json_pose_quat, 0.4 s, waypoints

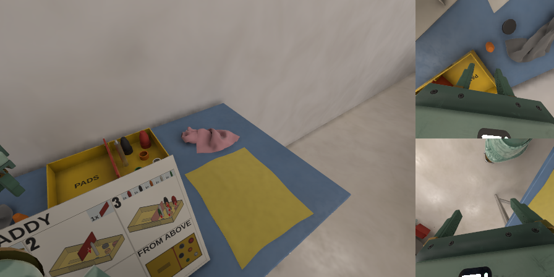R 305 -300 231, 0 0 -100, 0 100 0, 110. L 159 597 163, -1 2 -100, -23 97 2, 46. Base. Head 26 41. Camera 131 36 562, 68 33 -66, 43 -90 0
{"right": {"position": [0.305, -0.300, 0.231], "rotation": [0.000, 0.000, -1.000, 0.000], "gripper": 0.110}, "left": {"position": [0.159, 0.597, 0.163], "rotation": [0.004, 0.115, -0.993, -0.010], "gripper": 0.046}, "base": [0.000, 0.000, 0.000], "head": [0.449, 0.720]}

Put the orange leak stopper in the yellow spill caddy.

{"right": {"position": [0.306, -0.300, 0.231]}, "left": {"position": [0.131, 0.602, 0.119], "rotation": [0.004, 0.119, -0.993, -0.010]}, "head": [0.448, 0.720]}
